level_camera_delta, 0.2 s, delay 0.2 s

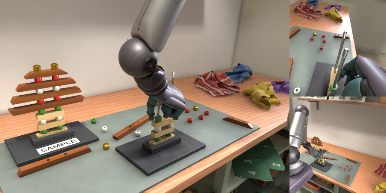R 51 268 607, -18 91 38, 91 0 42, 16, tips 15 25 125, 15 69 126, 6 44 69, -10 41 61, -22 40 55. Base. Camera 394, 1 33 94, 100 -4 0

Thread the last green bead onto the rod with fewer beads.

R512439484500485500501t500499500i500500500m500500503r500500505l500499503 B500500500
